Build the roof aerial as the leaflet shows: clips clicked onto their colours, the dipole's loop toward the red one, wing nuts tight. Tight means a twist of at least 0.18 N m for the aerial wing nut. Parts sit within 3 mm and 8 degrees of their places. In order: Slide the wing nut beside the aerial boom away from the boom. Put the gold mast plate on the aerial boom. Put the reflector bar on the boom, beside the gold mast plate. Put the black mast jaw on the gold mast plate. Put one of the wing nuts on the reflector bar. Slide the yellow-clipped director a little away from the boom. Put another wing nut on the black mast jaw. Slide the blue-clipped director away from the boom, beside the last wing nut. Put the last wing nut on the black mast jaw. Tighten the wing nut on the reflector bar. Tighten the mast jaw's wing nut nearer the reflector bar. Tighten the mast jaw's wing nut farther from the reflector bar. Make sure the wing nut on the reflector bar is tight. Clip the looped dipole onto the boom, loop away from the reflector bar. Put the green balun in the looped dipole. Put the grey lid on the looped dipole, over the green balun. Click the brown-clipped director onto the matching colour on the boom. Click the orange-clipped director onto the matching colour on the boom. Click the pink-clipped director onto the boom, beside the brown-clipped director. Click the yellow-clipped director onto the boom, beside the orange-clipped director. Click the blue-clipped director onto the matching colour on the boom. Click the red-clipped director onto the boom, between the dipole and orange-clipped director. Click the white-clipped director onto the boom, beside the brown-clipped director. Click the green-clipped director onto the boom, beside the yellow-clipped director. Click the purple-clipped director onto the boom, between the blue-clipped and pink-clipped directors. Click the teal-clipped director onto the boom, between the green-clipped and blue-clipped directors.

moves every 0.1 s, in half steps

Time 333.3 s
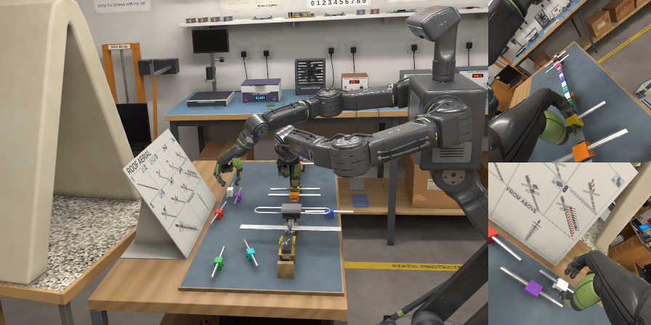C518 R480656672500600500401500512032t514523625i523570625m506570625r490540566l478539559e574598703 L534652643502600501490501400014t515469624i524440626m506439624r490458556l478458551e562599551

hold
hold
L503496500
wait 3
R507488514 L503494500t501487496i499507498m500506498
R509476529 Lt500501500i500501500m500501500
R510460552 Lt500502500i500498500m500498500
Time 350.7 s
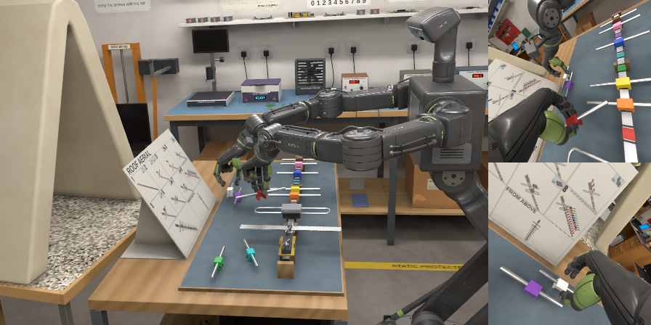C518 R480656673500600500401500512032t514523625i523570625m506570625r490540566l478539559e574599703 L506644620499600501547501412014t515468624i524439625m507438625r490458556l478458551e566592541

Re500498494 L583500488501566498500
L583500488498564499500
L576500489500558500500
L568508493500550497500
L549510495500534497500
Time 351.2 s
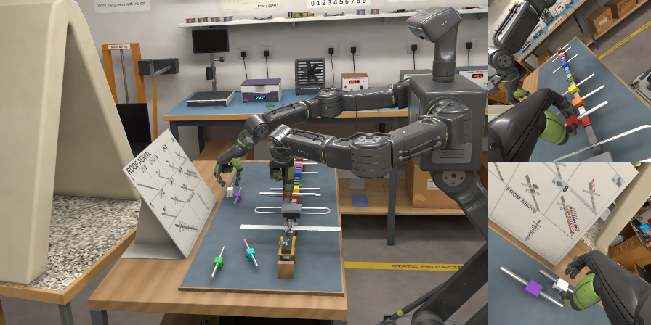C518 R480656672500600500401500512032t514523625i523570625m506570625r490540566l478539559e574598703 L528645617500600501491501400014t515468624i524439625m507438625r490457556l478458551e570595535

L531512498500520500500
L517508499
L507502501500502497500
hold
hold
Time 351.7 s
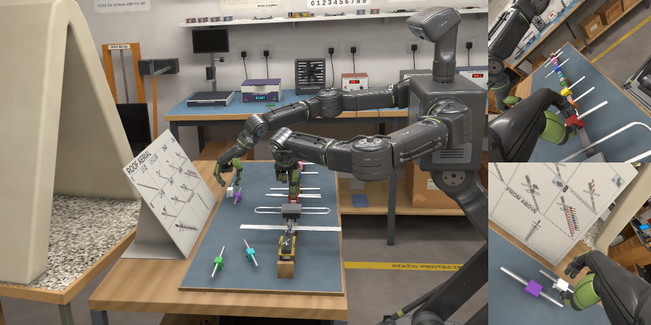C518 R480656672500600500401500512032t514523625i523570625m506570625r490540566l478539559e574598703 L530647617501600501485501401014t515468624i524439625m507438625r490457556l478458551e570596534

hold
hold
hold
L500498503
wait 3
L503498500500498500500
L503500500500492497500
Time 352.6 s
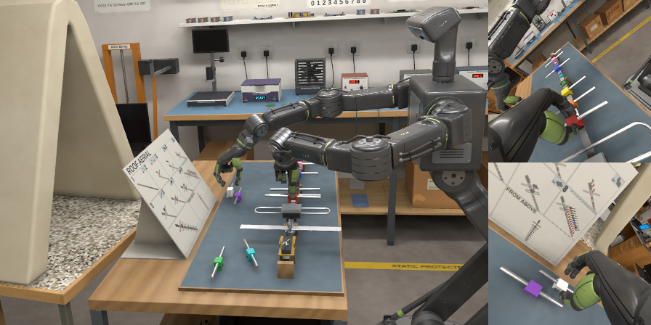C518 R480656672500600500401500512032t514523625i523570625m506570625r490540566l478539559e574598703 L530647617501600501486501401014t515468624i524439625m507438625r490457556l478458551e570596534

L504502501500490497500
L504506501
L504508501
L502508501
L502508501
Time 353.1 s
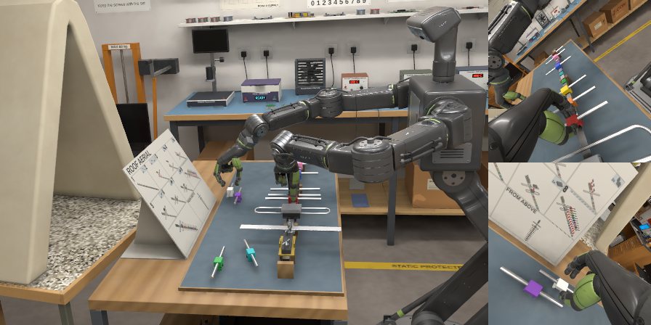C518 R480656672500600500401500512032t514523625i523570625m506570625r490540566l478539559e574598703 L530649617502600501490501401014t515468624i524439625m507438625r490457556l478458551e571597534

L503508503
L503508503
L502508501
L503508500
L503510500
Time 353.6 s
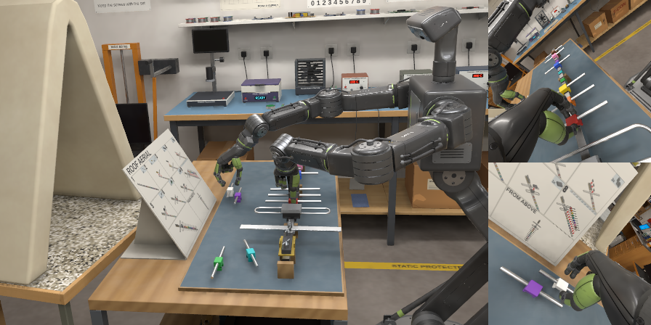C518 R480656672500600500401500512032t514523625i523570625m506570625r490540566l478539559e574598703 L530651617502600501490502401014t515468624i524439625m507438624r490457556l478458551e571598534

L503514500498500499500
L503518500
L503522500
L503524500
L502498501500500500500
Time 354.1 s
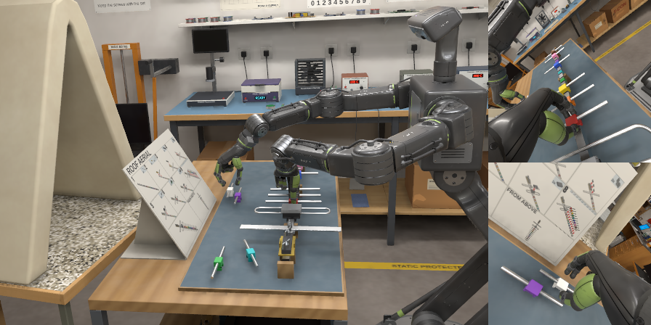C518 R480655672500600500401500512032t514523625i523570625m506570625r490540566l478539559e574598703 L530652617502600502490502400014t515468624i524439625m507438624r490457556l478458551e571599534

hold
hold
L503500500
hold
hold
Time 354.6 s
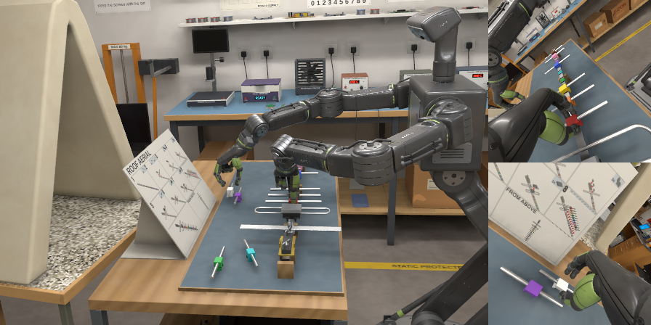C518 R480656673500600500401500512032t514523625i523570625m506570625r490540566l478539559e574598703 L530652617502600502490502401014t515468624i524439625m507438624r490457556l478458551e571599534

L503498500497500500500
hold
hold
hold
R504508501 Lt501488496i499506498m499505498
